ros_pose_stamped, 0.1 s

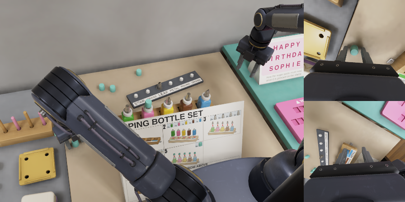R 467 -227 232, 0 0 -100, -86 -51 0, 47. L 446 431 17, 0 0 -100, 35 -94 0, 43. Base. Camera -137 352 951, 59 -21 -78, -28 -96 5
right_pose: {position: {x: 0.4670, y: -0.2269, z: 0.2324}, orientation: {x: -0.870, y: 0.494, z: 0.001, w: 0.001}}
right_gripper: {position: 0.0469}
left_pose: {position: {x: 0.4463, y: 0.4311, z: 0.0170}, orientation: {x: 0.984, y: 0.177, z: 0.000, w: 0.001}}
left_gripper: {position: 0.0431}
base: {forward: 0.0000, left: 0.0000, turn_left: 0.000}

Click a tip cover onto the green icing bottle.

right_pose: {position: {x: 0.4671, y: -0.2269, z: 0.2323}, orientation: {x: -0.870, y: 0.494, z: 0.001, w: 0.001}}
left_pose: {position: {x: 0.4464, y: 0.4305, z: 0.0171}, orientation: {x: 0.984, y: 0.177, z: 0.000, w: 0.001}}
left_gripper: {position: 0.0050}
